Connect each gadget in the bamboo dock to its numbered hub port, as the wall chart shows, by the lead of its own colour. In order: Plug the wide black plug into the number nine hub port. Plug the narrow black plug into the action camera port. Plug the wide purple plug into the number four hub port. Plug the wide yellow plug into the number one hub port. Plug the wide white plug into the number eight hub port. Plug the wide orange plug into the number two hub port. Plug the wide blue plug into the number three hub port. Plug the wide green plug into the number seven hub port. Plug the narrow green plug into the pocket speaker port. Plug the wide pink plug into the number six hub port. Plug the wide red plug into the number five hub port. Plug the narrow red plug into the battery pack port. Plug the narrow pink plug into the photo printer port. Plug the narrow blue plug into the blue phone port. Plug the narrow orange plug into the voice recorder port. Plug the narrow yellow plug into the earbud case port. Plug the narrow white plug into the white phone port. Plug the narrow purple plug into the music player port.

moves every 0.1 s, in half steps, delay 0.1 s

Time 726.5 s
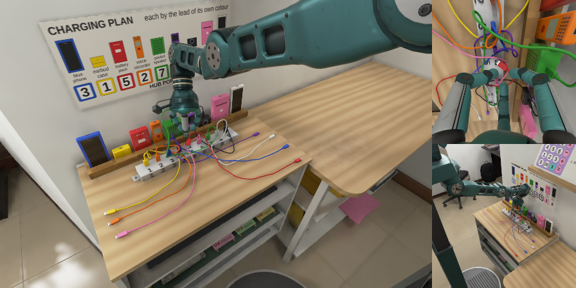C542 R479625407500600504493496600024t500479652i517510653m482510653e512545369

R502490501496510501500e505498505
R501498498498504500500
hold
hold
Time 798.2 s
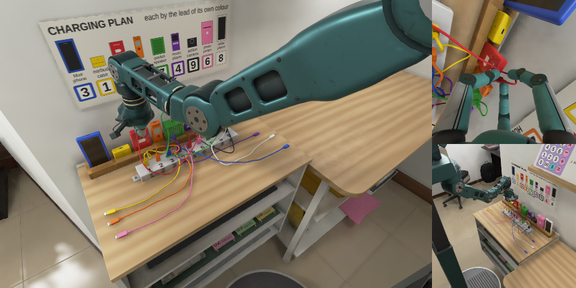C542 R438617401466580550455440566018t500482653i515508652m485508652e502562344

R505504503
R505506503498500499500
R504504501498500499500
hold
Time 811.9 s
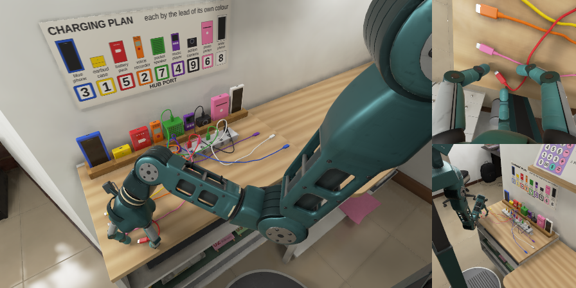C542 R459643321500600500592500538059t500461653i532518653m467519653e537599310

R507498502
R504498501
R502498501
R500498502
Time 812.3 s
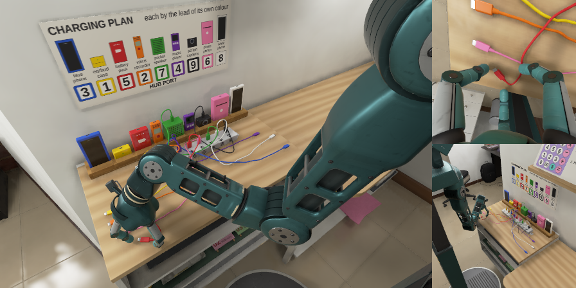C542 R460643322500600500592500538062t500461653i534520653m466519653e538599310

R500498500
R500496500
R501494498
R501490498
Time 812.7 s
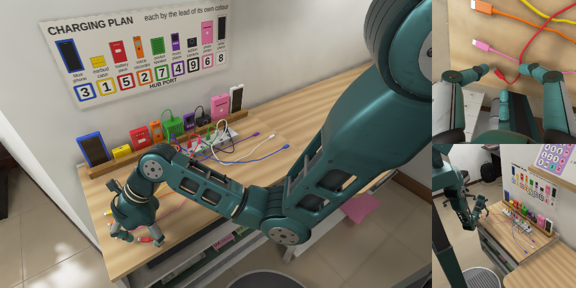C542 R460642322500600500592500538062t500461653i534520653m466519653e538599310

R503488497
R503480495
R500474494
R497468495
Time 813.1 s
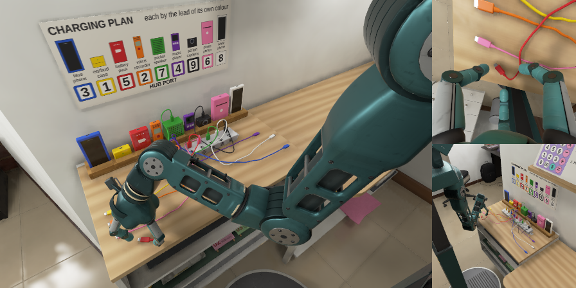C542 R461638321500600500592500538062t500461653i534520653m466519653e538599310

R495468497
R493468498
R493472498
R498484499
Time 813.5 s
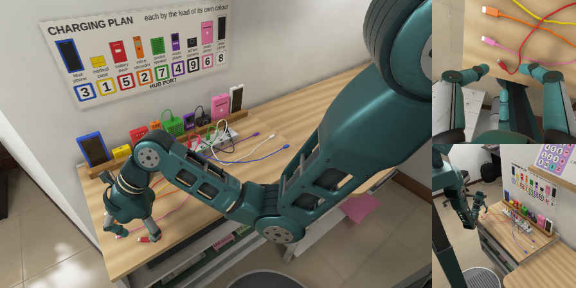C542 R460631320500600500592500538062t500461653i534520653m466519653e535599310

R500496500
hold
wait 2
R500496500
R500482500e498484500
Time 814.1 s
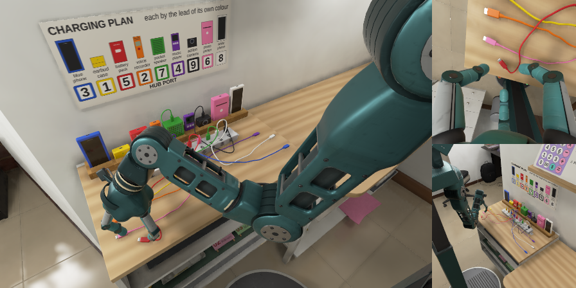C542 R460630320500600500592500538062t500461653i534520653m466519653e534598311

R500466500e498466500
R500456500e500458500
R500460500e500458500
R500470500e502464500
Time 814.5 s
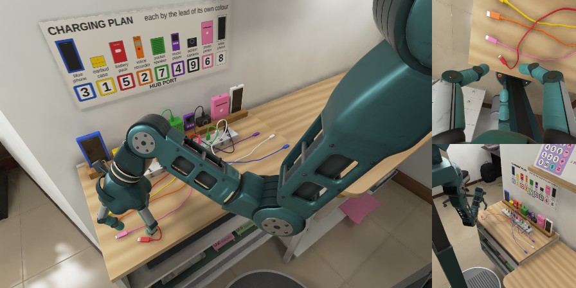C542 R460622320500600500592500538062t500461653i534520653m466519653e534593311

R500486500
hold
hold
hold
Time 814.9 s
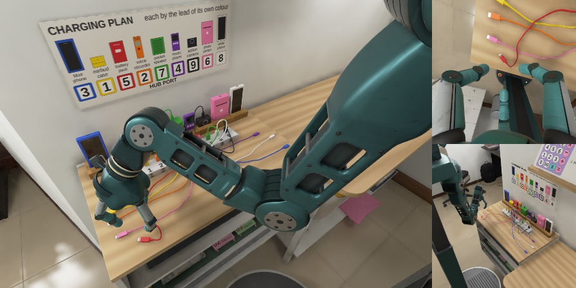C542 R460620320500600500592500538062t500461653i534520653m466519653e534588310

hold
R500500500497494503500t500506500i494497500m506497500
R500500502491486506500t500511500i490494500m511494500
R503502503486482510500t500512500i489494500m511493500
R505502505482478517500t500512500i489493500m512493500
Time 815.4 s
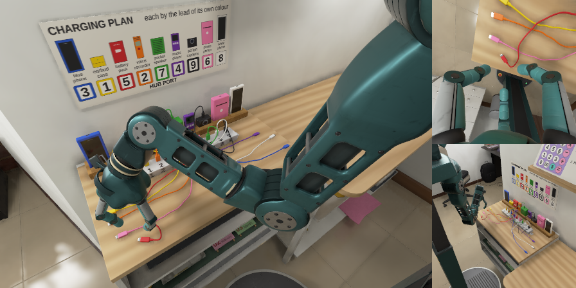C542 R459620320498600497590503543052t500466653i530517653m470517653e535588311

R507506504476478527500t500502500i497498499m503498499
R507510504473482534500t500505498i493496497m507496497
R508514506473492540500t500504500i496498500m504498500
R509520504474500544500m503498500
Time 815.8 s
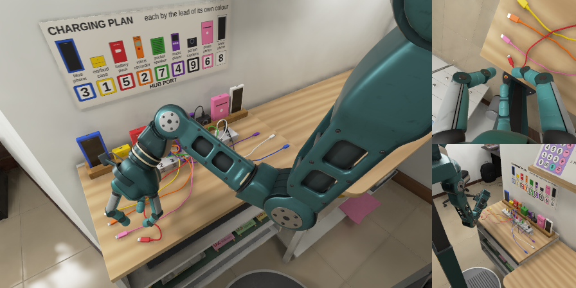C542 R460621321481596479580527554032t500475652i521512652m480512652e541589312

R509528502476510545500t500503501i498499501
R507532502480518542500t500502499i497498499m503498499
R504536501486522535500t500505498i492496497m508496497
R502536500490522527500t500501500i499500500m500500501
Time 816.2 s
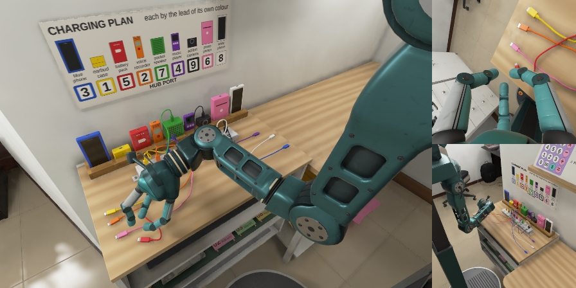C542 R461626321450579466568561541023t500480652i517510652m483510652e552590306

R502532500492516518500m498501501
R500526500497512511500
R500514500500508506500
R500504500
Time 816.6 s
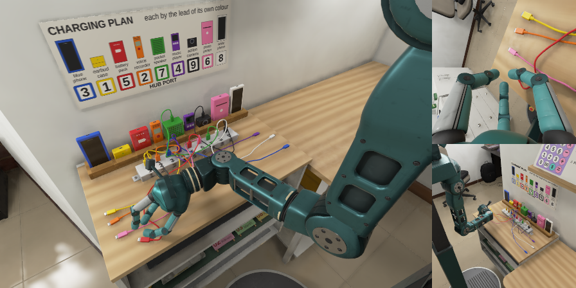C542 R461633321434569469563573529020t500481652i516509652m484509652e557590301

hold
hold
hold
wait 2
R500506498500504500500t500499500i501501500
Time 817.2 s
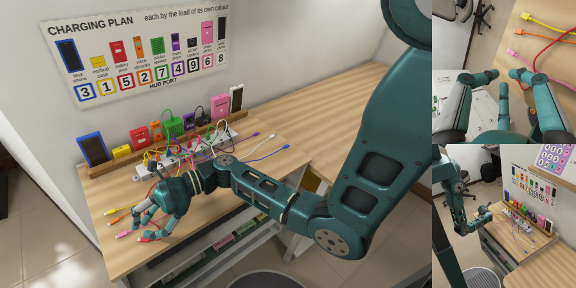C542 R461633321433568470562573528021t500481652i516509652m483510653e558590301

R499512496500508500500
R500518494500510500500
R500520494500514500500
R499522496500516500500
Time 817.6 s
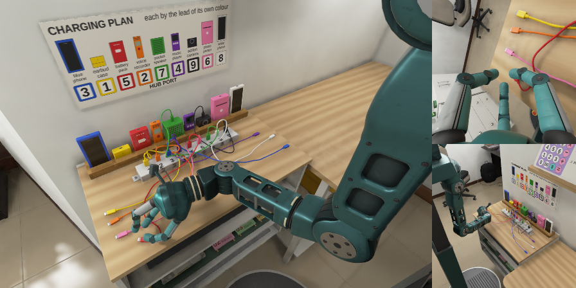C542 R461636321432568474564573524023t500480652i517510652m483510653e559590300

R499522496500518500500
R499520496500516500500
R501518496500514500500
R501518498
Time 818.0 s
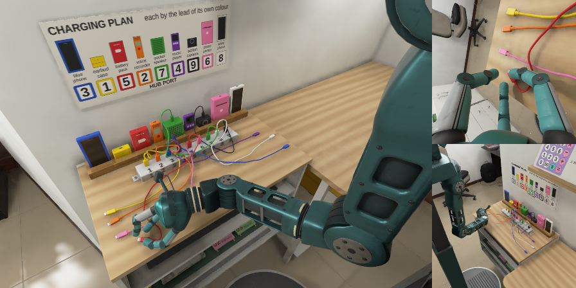C542 R460641320429568483566573516023t500480652i517510652m483510653e563589298

R501520498500504500500
R498516499
R500510498
R500504500
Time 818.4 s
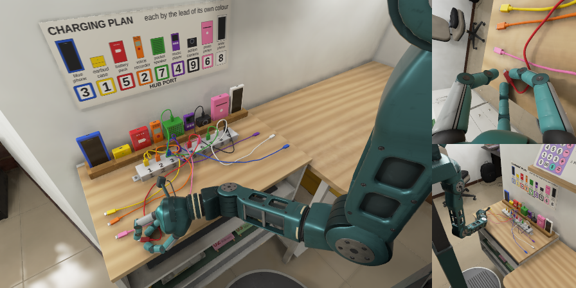C542 R460644320428568485567573514023t500480652i517510652m483510653e564589298

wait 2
R500502500t500501500m501500500
R500504500t500505500i496498500m504498500
hold
Rt500505500m504498500
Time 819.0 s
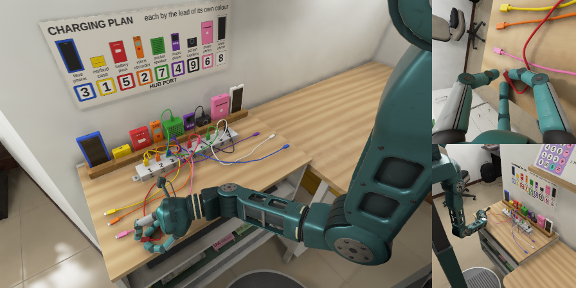C542 R461645320428568485567573514016t500484652i514508652m486508652e563589298

Rt500504500m503498500
Rt500502499i497498498m504498498
Rt500504497i493496496m507496495
Rm507496495
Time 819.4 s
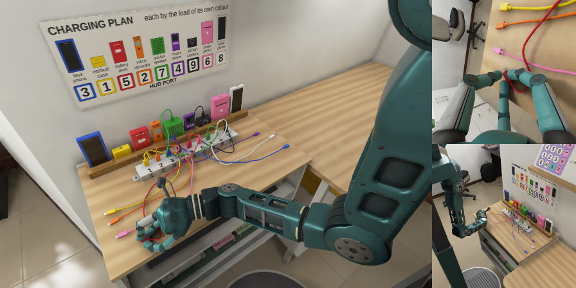C542 R461645320428568485567573514011t500488651i513508652m488507652e563590298

Rm507496496
hold
hold
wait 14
R500484502500498502500
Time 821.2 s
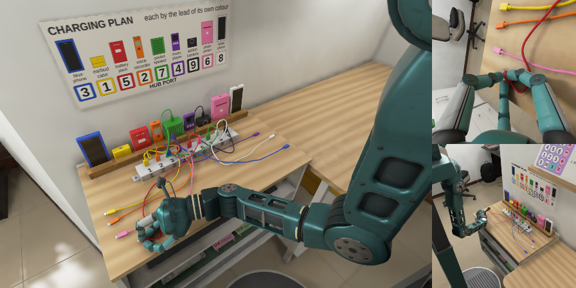C542 R460645320428568485567573514009t500490649i513507651m488507651e563590298

R500466506505494503500
R497452519514488505500
R495444538523484509500
R493446568533482514500
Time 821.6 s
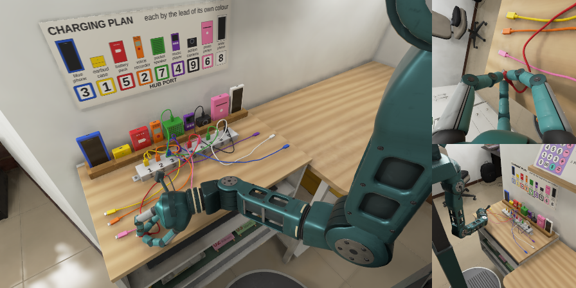C542 R460639321428567485564574521009t500490649i513507651m488507651e563589298

R488456592539482517500
R486472605541480516500
R485488609541480516500
R484506607539480517500
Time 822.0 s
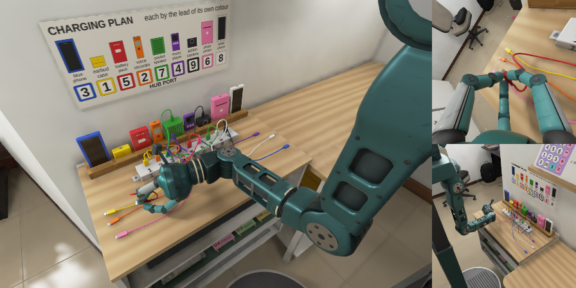C542 R458629340422562492551571549009t500490649i513507651m488507651e554590304

R484518599536480518500
R485526580531482515500
R488532559524486512500
R490532535517490508500
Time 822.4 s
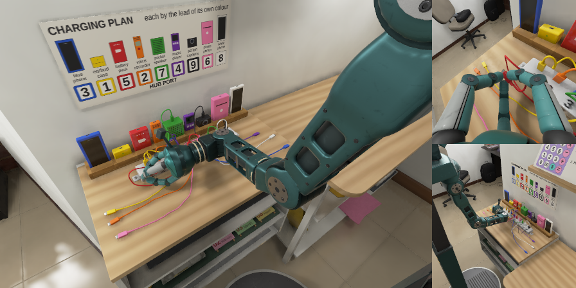C542 R454633363414551496531558575009t500490649i513507651m488507651e539586329

R492526518509494504500
R494520508
R495512505
R497508505
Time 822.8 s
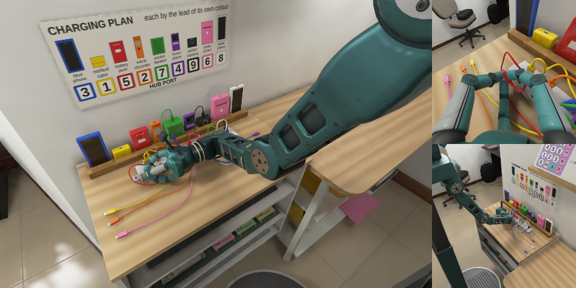C542 R453637367413548495526555579009t500490649i513507651m488507651e536583335

R499506504
hold
hold
hold
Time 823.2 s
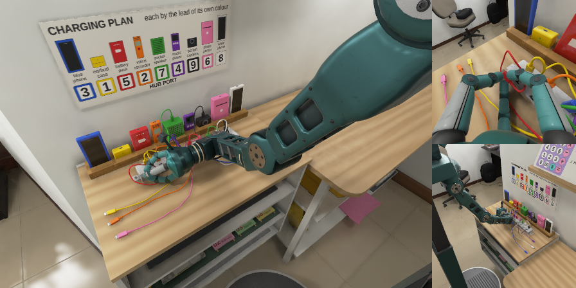C542 R452639367413549495526555579009t500490649i513507651m488507651e534582337

hold
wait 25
R499502502
R497502505
R495504505
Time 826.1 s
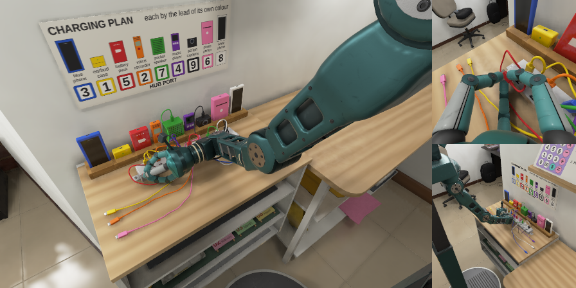C542 R452639367413549495527555579009t500490649i513507651m488507651e534582338

R495506505
R497506505
R497504503
R497504503
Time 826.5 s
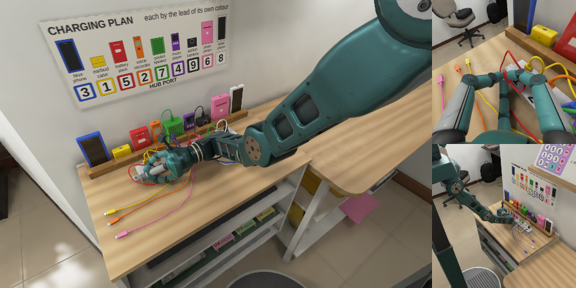C542 R452640368413549495526555579009t500490649i513507651m489506651e532580341

R499504502
hold
hold
hold
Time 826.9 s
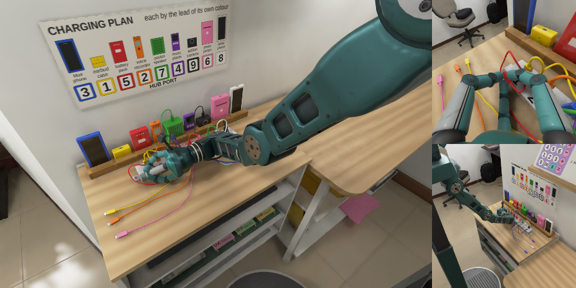C542 R452640368413549495526555580009t500490649i513508651m489506651e532579341

R499504502t500499501i495497498m504498499
Rt500498501i496498498m503498499
R497506505t500498501i497498498m502499499
Rt500498501i497498499m502499499
Ri497499500m501499500
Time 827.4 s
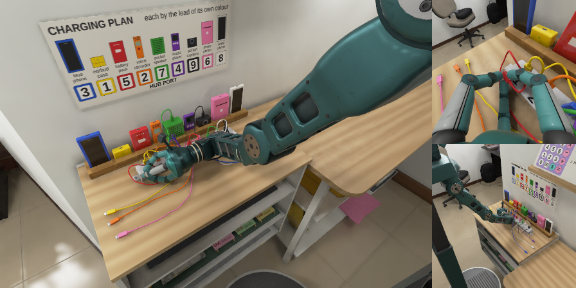C542 R451640369413549495526555579010t500488650i514508651m489506651e531579342

hold
Rt500499501i498499499m501500500
R498502500
hold
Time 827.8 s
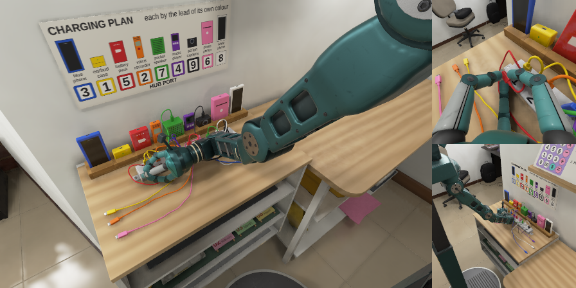C542 R451640369413549495526555579012t500487651i514508652m489507652e531579343

hold
hold
hold
hold
Rt500499500
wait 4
Rt500505497i492495496m507496496
Rt500512494i484491491m515491491
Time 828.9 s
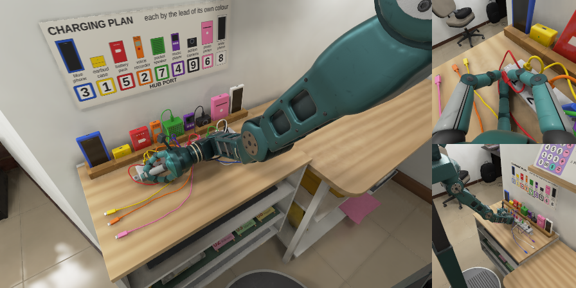C542 R451641369413549495527555579013t500486652i514508652m488507652e531578343

Rt500517490i476486484m522487484
hold
Rt500509495m522487484
Rt500507497i477487484
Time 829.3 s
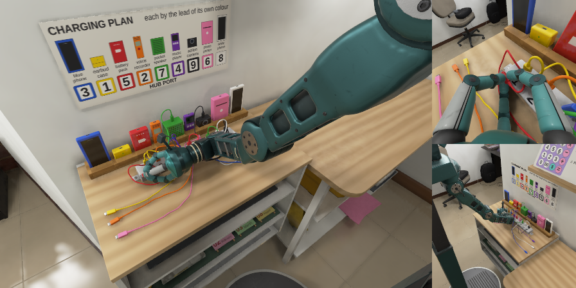C542 R451640369413549495526555579004t500495647i512507651m490506651e531578343

Rt500506497m523487483
Rm523487483
R500500500i476488484m523488483
R502498500i476488484m523488483
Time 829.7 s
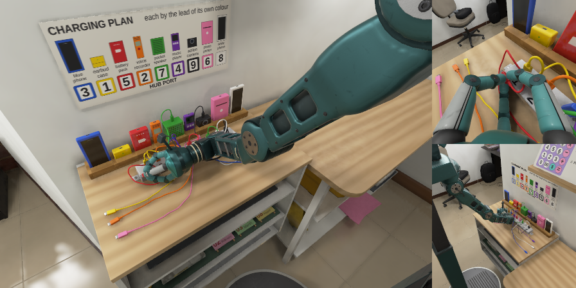C542 R451640369413549495526555579004t500495647i512507651m490506651e531578343

R501496498t500505497i476488484m524488483
R503492495i476488483m524488483
R504492493i476488483m524488483
R504492493i476488484m524488483
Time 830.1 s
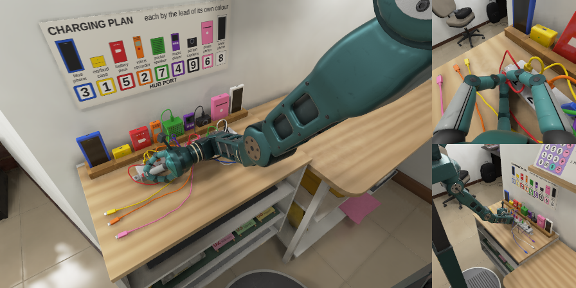C542 R452640368413549495527555579004t500495647i512507651m490506651e533580340

R503494495i475489484m524489483
Rt500505498i475489484m524489483
Ri475489483m524489483
Rt500504498i475489483m525489483
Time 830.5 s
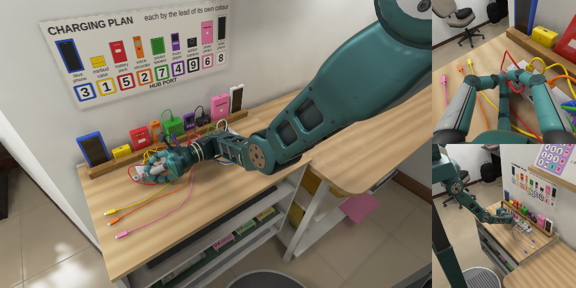C542 R452638367413549495527555579004t500495647i512507651m490506651e534582337

Ri475489483m525489482
Ri475490483m525489482
Ri475490483m525489482
Ri474490483m525490483
Ri474490483m525490482
R500490500502498500500t500506497i472489481m527489480
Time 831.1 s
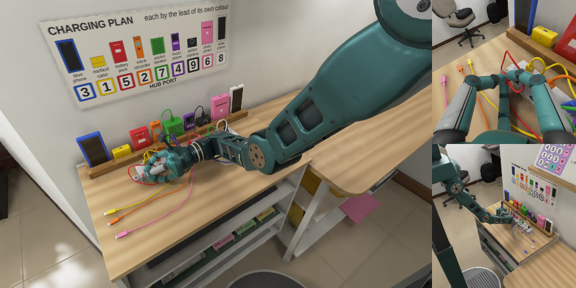C542 R452638367413549495527555579004t500495647i512507651m490506651e534582337

R502472500506492499500i472489480m528488479
R502452500514486497500i471489480m528488479
R502430501521482493500i471489480m528489479
R502418508530480486500i471489480m528489479
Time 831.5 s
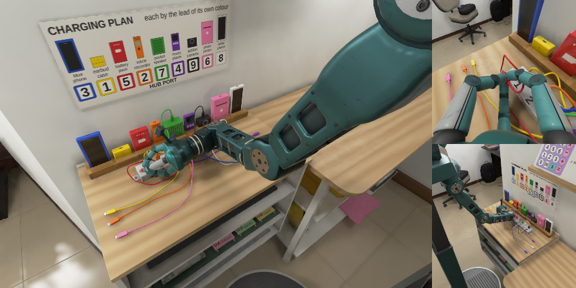C542 R453631367415551493522548585003t500496647i512507651m490506651e536583335

R498412517541480481500t500505497i471489479m529489479
R494420526548482477500i471489479m529489478
R490436534549486475500i471489479m529489478
R487452538549488475500i470489479m529489478
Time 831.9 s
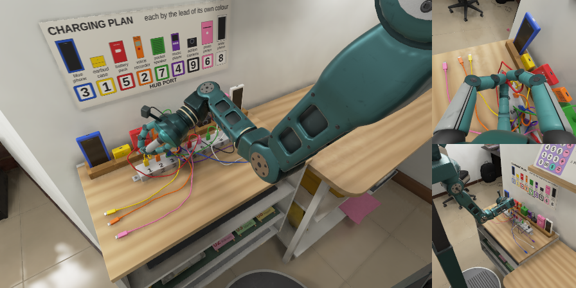C542 R453614372425566500514516598003t500496647i512507651m490506651e535584333

R484468541549488475500t500504498i470489479m529489479
R482480542549488473500i471490479m529489479
R480490542548486471500i471490479m529489479
R480498542546484472500i470490479m529489479
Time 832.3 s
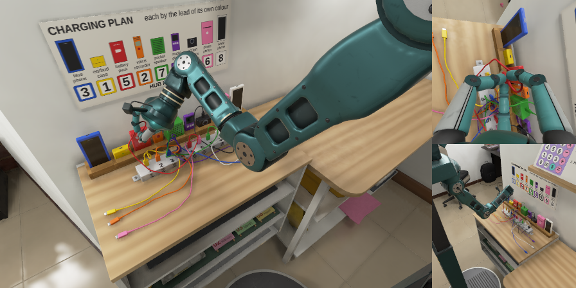C542 R449608383440577523502473596003t500496647i512507651m490506651e525578338

R479502540546484470500i471490479m529489479
R481508538543482466500t500511493i474485482m525486482
R481510538540480463500
R480512536536480464500
